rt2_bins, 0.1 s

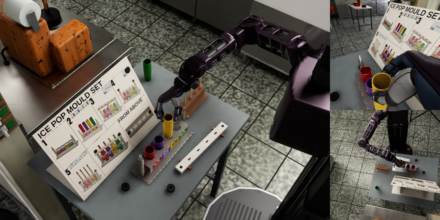R 458 32 190, -28 54 -79, 88 47 0, 30, tips 13 17 105, 18 59 105, 4 59 105, -10 54 102, -23 56 92. Base. Camera 156 710 1220, 25 -55 -80, -90 -43 1

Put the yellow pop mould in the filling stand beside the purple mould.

0 128 128 126 128 128 128 207 128 128 128 128 128 128 128 128 128 128 128 128 128 128 128 128 128 128
